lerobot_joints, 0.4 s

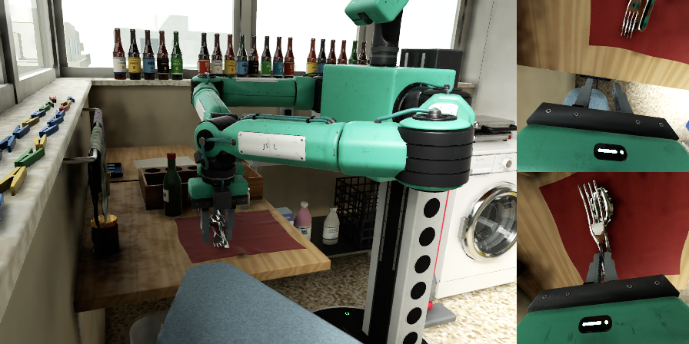R joints 91 16 -98 99 -94 81 0, 540 24 72, 5 1 -100, -99 11 -5, 7. L joints 90 44 -93 100 91 -84 -38, 600 206 92, 0 -6 -100, -100 7 0, 37. Torso joints 595. Camera 827 925 450, -38 -88 -28, -92 39 3
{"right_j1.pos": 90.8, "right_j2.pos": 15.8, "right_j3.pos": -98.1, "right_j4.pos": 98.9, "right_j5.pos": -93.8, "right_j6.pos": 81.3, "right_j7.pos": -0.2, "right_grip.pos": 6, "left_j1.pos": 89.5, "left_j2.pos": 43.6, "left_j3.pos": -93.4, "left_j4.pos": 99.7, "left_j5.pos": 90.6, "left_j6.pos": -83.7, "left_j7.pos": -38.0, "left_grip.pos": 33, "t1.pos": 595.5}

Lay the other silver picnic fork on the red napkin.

{"right_j1.pos": 89.8, "right_j2.pos": 14.8, "right_j3.pos": -99.0, "right_j4.pos": 97.7, "right_j5.pos": -94.8, "right_j6.pos": 80.1, "right_j7.pos": -0.3, "right_grip.pos": 5, "left_j1.pos": 89.6, "left_j2.pos": 43.7, "left_j3.pos": -93.1, "left_j4.pos": 99.8, "left_j5.pos": 90.8, "left_j6.pos": -84.1, "left_j7.pos": -38.0, "left_grip.pos": 33, "t1.pos": 591.6}
